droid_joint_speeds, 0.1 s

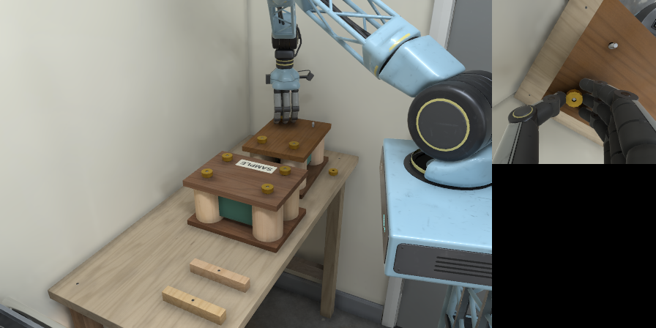R joints 35 59 -39 80 41 55 167, 481 -668 175, 0 1 -100, -32 95 0, 26, tips 0 -25 176, 30 18 178, 0 24 179, -30 20 177. Torso joints 624. Base. Camera 245 782 754, 23 -86 -47, -97 -24 -3

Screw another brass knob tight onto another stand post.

[0.02, -0.01, 0.03, 0.00, -0.03, -0.01, -0.12, 0.93, 0.000, -0.038, 0.010, 0.000, 0.015, -0.001, 0.000, 0.040, 0.010, 0.000, 0.000, 0.000, 0.000, 0.000, 0.000, 0.00]
